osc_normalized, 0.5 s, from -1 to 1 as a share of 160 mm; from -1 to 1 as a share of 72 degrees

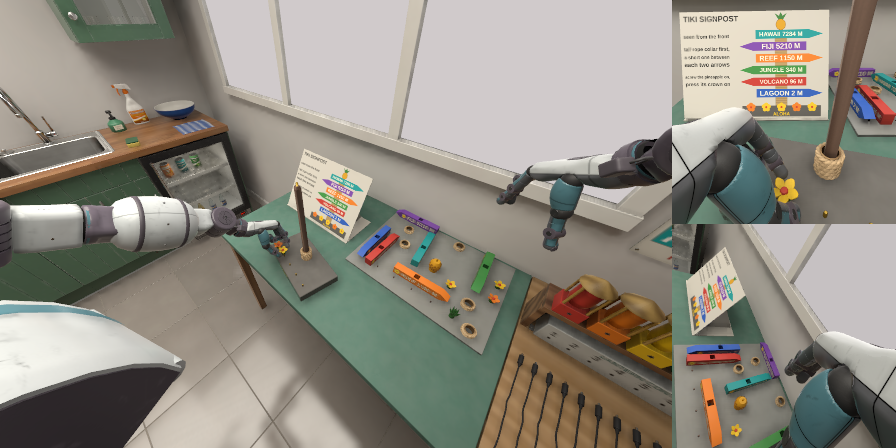R 623 -214 434, 0 -1 -100, 91 42 0, 119, tips 21 -14 152, 30 130 154, 6 130 155. L 594 446 79, -4 -50 -87, -100 8 0, 19, tips 22 -30 153, 23 -83 155, 9 -55 80. Base. Head 22 43. Camera 133 31 752, 68 27 -68, 37 -93 0

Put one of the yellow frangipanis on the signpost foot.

[0.000, 0.000, 0.000, 0.000, 0.000, 0.000, -1.00, 0.000, 0.000, 0.000, 0.000, 0.000, 0.000, 0.000, 0.000, 0.000, 0.000, -0.013, -0.076, 0.000, 0.000, 0.000, 0.94, 0.000, 0.000, 0.000, 0.000, 0.000, 0.000, 0.000, 0.000, 0.000, 0.000, 0.000, 0.000, 0.000, 0.000]
